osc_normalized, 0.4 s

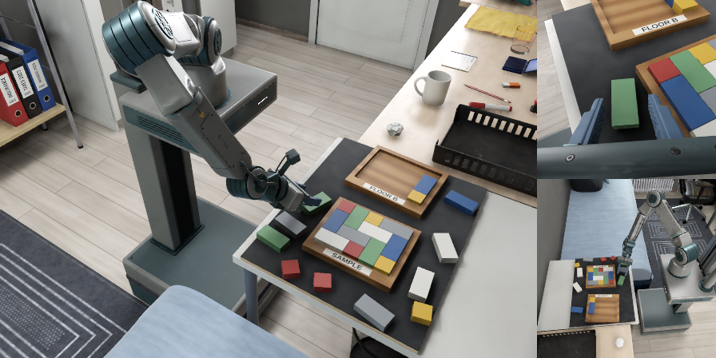R 439 -65 77, 29 73 -61, 93 -36 0, 49. Base. Camera 797 -791 852, -41 62 -67, 84 55 0

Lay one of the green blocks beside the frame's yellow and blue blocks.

[0.009, 0.080, -0.042, 0.000, 0.000, 0.000, 0.11, 0.000, 0.000, 0.000]
